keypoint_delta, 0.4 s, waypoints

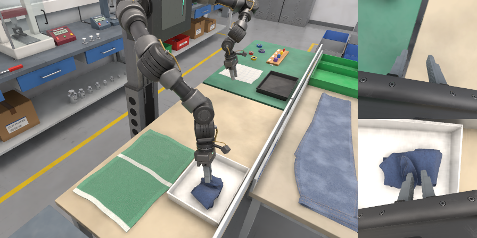R 141 772 620, 13 90 -41, -38 -34 -86, 16. L 374 717 1384, 30 94 -16, -47 0 -88, 40. Base. Camera 1692, 2 61 79, 100 -3 0

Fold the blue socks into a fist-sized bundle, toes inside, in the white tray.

R519488528530503568523523553 L500500500500500500500500500 B500500500
